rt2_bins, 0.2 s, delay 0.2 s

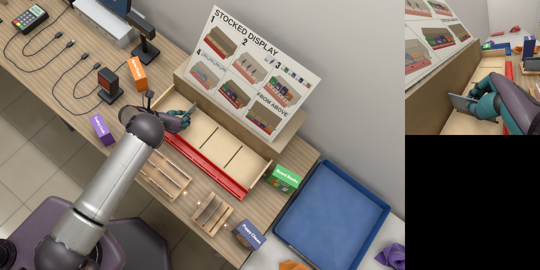R 655 104 127, 78 -6 -63, 1 -99 10, 0, tips 15 39 124, 21 54 126, 4 53 125, -12 51 122, -28 50 109. Base. Camera 229 -215 1322, 31 17 -94, 61 -79 7

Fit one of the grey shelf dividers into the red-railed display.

0 129 128 124 128 135 128 255 128 128 128 128 128 128 128 128 128 128 128 128 128 128 128 128 128 128
